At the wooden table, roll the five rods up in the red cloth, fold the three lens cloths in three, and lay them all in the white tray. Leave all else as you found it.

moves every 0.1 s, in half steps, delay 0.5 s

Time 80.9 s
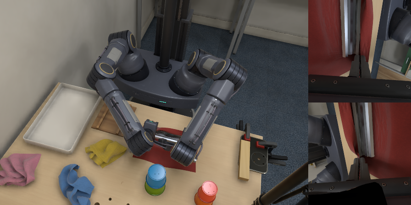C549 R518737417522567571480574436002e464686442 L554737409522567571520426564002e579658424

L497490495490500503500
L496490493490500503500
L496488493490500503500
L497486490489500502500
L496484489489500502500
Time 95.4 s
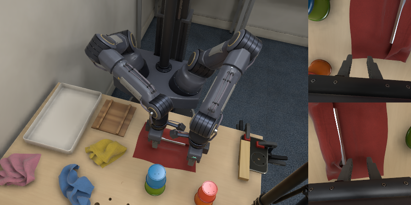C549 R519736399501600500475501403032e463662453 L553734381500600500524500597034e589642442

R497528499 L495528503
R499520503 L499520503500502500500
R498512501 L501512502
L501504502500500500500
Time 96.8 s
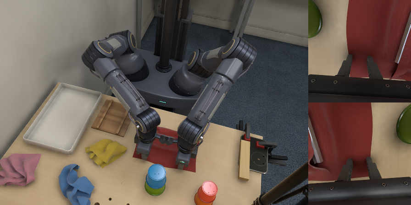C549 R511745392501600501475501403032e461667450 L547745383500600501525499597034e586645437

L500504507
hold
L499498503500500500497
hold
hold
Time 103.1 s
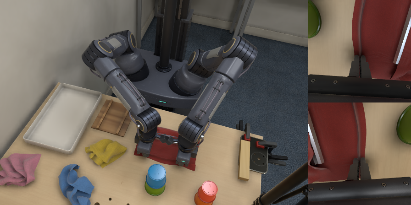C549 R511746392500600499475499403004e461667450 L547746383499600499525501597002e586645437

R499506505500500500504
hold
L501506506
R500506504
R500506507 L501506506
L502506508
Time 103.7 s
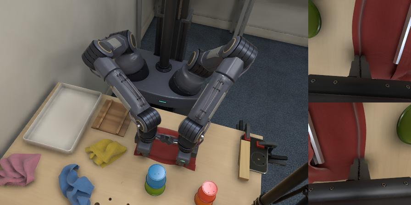C549 R511746392500600499475499403002e461667450 L547746383499600499525501597002e586645437

hold
R501506506
L501506506
R500506507
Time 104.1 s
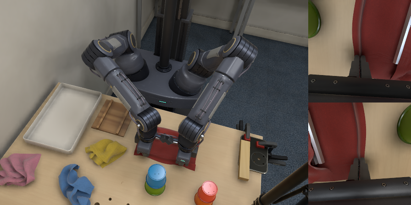C549 R511746392500600498475499403002e461666450 L547746384499600499525502597002e586645437

L501506506
L501506506
hold
hold
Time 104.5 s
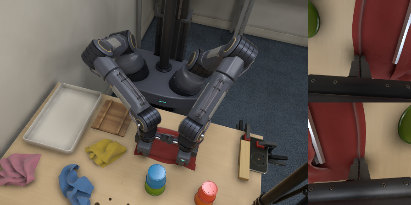C549 R511746393500600498475499403002e461666450 L547746384499600499525502597002e587644438

hold
R500504504 L501504506
R501502506 L501500506
R500498507 L501496506
R500492507 L501490506
R500484507498500501500 L501484506498500501500
R502480508497500502500 L501480506496500500500
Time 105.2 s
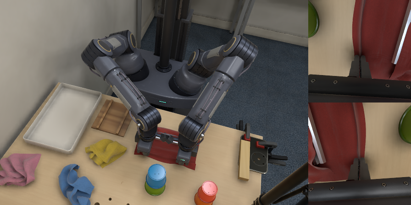C549 R511746393500600498475498403002e461666451 L547746384499600499525502597002e587644438

R502478508492500502500 L502476508492500502500
R501474509490500503500 L503472510489500502500
R503470512488500503500 L503468512488500503500
R504470514488500503500 L504468514488500503500
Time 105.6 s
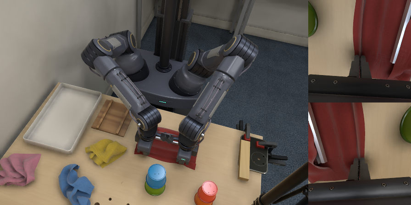C549 R511744394500600499475499403002e461665451 L547744385499600499525501597002e587643439

R504470519488498503500 L504468519488498503500
R505472520489498504500 L506470522488498503500
R507472524488500503500 L508472525488500503500
R507476524488500503500 L508474525488500503500
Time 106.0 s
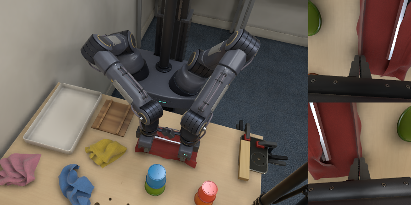C549 R512740395498600493475493403002e461660455 L548740387498600493525507597002e589639445

R506478526488500503500 L507476528488500503500
R506482529489500504500 L508480530488500503500
R509484532488500503500 L509484534488500503500
R508486533488500503500 L509486534488500503500
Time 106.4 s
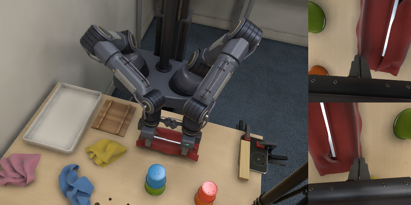C549 R513734399496599483476483404002e460653460 L549733391495598483524517595002e592634454

R508490533488500503500 L509490534488500503500
R509494534489500504500 L511492535488500503500
R509498534489500504500 L511498535489500504500
R509502534488498503500 L510504536489498504500
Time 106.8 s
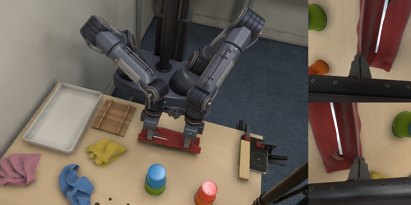C549 R515730404494597476477475406002e460647466 L551729396493597475524526594002e595631465

R506506534488500503500e506486515 L507510535489498502500
R506510534488500503500e507488512 L507510535487500501500
R505512532486500504500 L508514533488500503500
R506516529489500504500 L507516531488500503500
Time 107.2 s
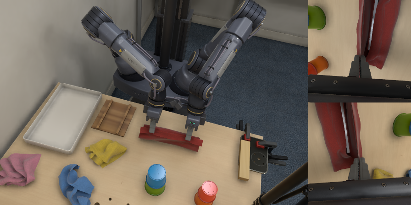C549 R517729412491594466478465409002e462642471 L553727404491594466523535591002e598629475

R506518526489500504500 L506518526488500503500
R504518523489500504500 L507518524488500503500
R502516520488500503500 L507518519488498503500
R501516518488498503500 L504518519488498503500
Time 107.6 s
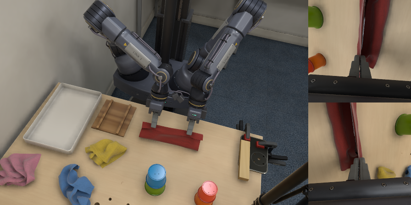C549 R518730417490591459478458412002e464639474 L554730410490590459522543588002e600628482

R502516515488500503500 L504518514488498503500
R500514512489500504500 L503514512488500503500
R501512509490500503500 L501512509489500502500
R500508507490500503500 L501508509491500501500
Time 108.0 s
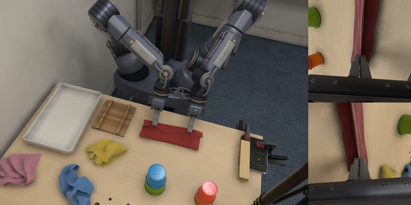C549 R519734422488586451480450416002e468638475 L556734415488586451521550584002e600628485

R500506507 L499506505494500501500
R499504505496500500500
L499500503498500501500
hold
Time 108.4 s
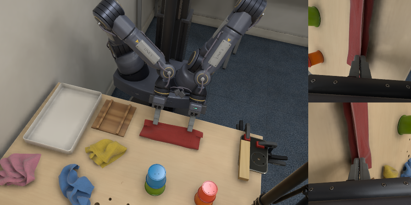C549 R520738425486581443482442421002e472638475 L556738418486581443519558579002e600628483

hold
hold
hold
hold
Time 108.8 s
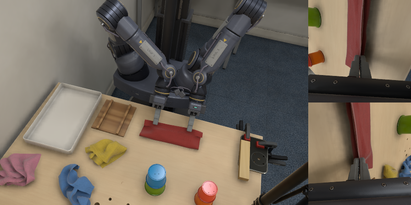C549 R520739426486579441482439423002e474638475 L556739418486579441518561577002e600628481

L501500502
hold
hold
hold
R500500504 L500502504
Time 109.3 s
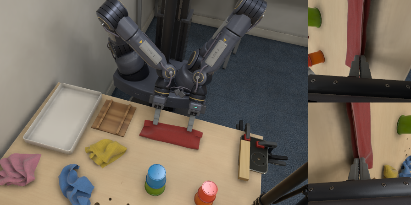C549 R520739426486579441482439423002e474638475 L556739419485579441518561577002e600628481

R501504506 L501504506
R502508508 L501506506
R502508508 L500506507
R502506508 L500508507
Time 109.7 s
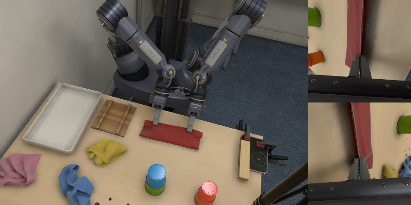C549 R520739426486579441482439423002e474638475 L556739419485579441518561577002e599628481

R502504508 L501506506
L500502504
hold
hold
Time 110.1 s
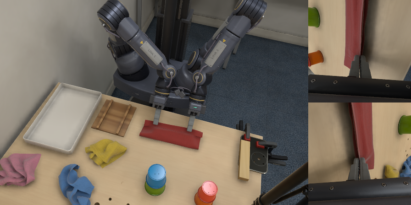C549 R520740427485579441482439423002e475638474 L556740419486579441518561577002e599628479

hold
hold
R499498503500500500524 L499498503497500499524
R500496504 L500496504499500498500
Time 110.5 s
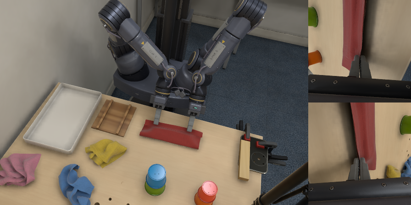C549 R521741427485579441482439423002e476638474 L557741420486579441518561577002e599628478

R500494504503500501500 L501494506503500498500
R501494506506500499500 L503492505508498498500
R500492507511500496500 L504492507511498496500
R501490509516500495500 L502490508514500496500
R501488509517500497500 L502488508517500497500
R502488511519500496500 L501486509517500497500
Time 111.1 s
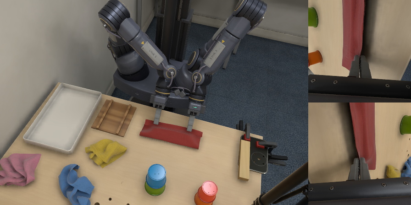C549 R521740428485580442482440422014e476638474 L557740421486580442519560578006e599628479

R502486511518500494500 L502486511518500494500
R503484512518500494500 L503484512519500496500
R503482512517500497500 L504482514519500496500
R502480515517500497500 L505482516519500496500
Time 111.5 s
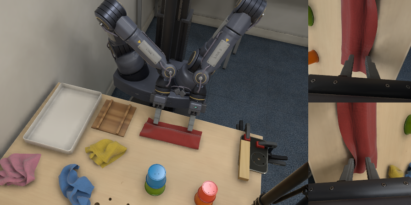C549 R521738429488586451481450416026e472638475 L558739422489586451519551584026e600628484

R503478512518500494500 L505480513519500496500
R503476512518500494500 L506476510519500496500
R503474512519500496500 L508474509518500494500
R502474511517500497500 L510474508516500495500
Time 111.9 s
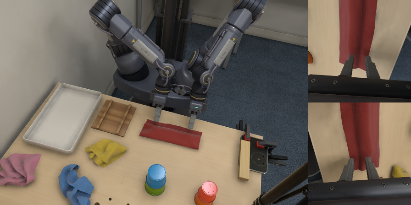C549 R522736431490592461479460411026e467638476 L558736423491591460521541589026e601628488

R502474508516500495500 L510474506517500497500
R503478505516500495500 L509476507517500497500
R502484503514500496500 L505484504514500496500
R502488503510500497500 L504490502510500497500
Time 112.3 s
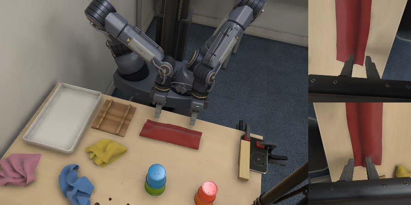C549 R522730434493597475478474406026e463638476 L560731426495596474522526594026e602628491

hold
L501496502
hold
hold
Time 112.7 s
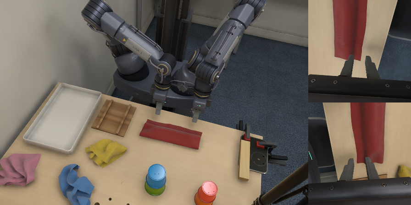C549 R523726435496599485478485404026e460639475 L561726426496599485522516596026e602628490

hold
hold
hold
hold
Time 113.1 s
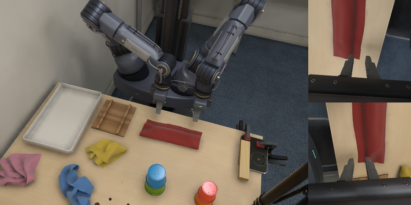C549 R523726435497599486477486404026e460639475 L562726426497599486522515596026e602628490

hold
R501500497503500501540 L505498497
R505502493504500500540 L513496490502502499500
R511504487504500500540 L524492481504502500500
R514504480504500500540 L532490476
R519506473506500499540 L538488471503500498500
R521508469506502499540 L540488470503500498500
R524510465506500499528 L541488467504502500500
R525510464505500497500 L542488469504502500500
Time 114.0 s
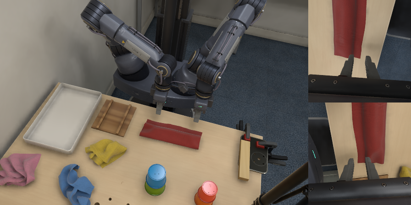C549 R524726433497599488477488403026e461641473 L563726425497599487523514596026e601628489

R524508463505500497500 L537490472503502498500
R524510463506500499500 L531490475503500498500
R524516465506500499500 L524492481505500497500
R520522470 L516494488503502498500
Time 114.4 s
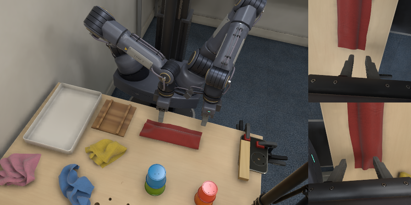C549 R529728426497600493477493403073e465645466 L573723417497599490524510597026e601628487

R516532476503500498500 L507496496503502498500
R511538487 L501498502503500498500
R505542493502500499500 L499498503504500500500
R501540497e502524483 L500498504504502500500
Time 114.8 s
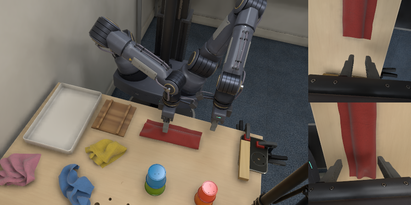C549 R533730419499600498477497403082e470651459 L579722412498600493525507597026e600628483

R498534501 L500498504504502500500
R499526503 L498498504503502498500
R499518503
R498512501 L499498503502500499500
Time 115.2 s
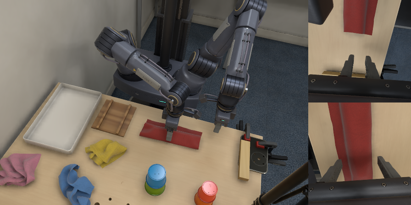C549 R536738415499600500477500403082e474657455 L581721411499600496525504597026e600628481

hold
hold
R499498503
hold
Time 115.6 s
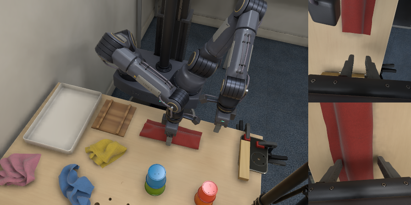C549 R537745414499600500477500403082e474660453 L581721411500600499527501596026e599628480

hold
hold
L497498502
hold
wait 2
